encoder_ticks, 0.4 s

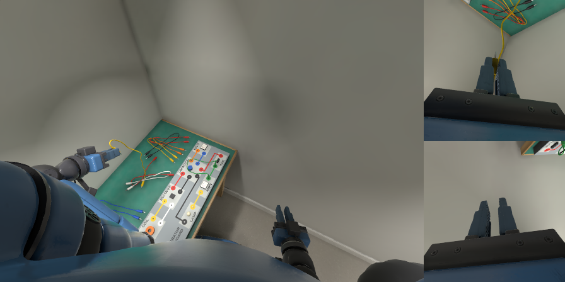R joints 0 -62 144 1 -21 -1, 284 -216 255, 87 0 -49, 0 100 0, 18. L joints 64 -2 144 52 -111 -21, 360 413 369, 76 -12 -64, -5 97 -23, 10. Torso joints 805. Base. Camera 101 11 900, 57 9 -82, 16 -99 0
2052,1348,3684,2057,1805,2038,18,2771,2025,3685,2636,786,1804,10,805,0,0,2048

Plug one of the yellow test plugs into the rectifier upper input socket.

2052,1349,3683,2057,1804,2038,18,2726,2100,3670,2716,913,1920,0,805,0,0,2048
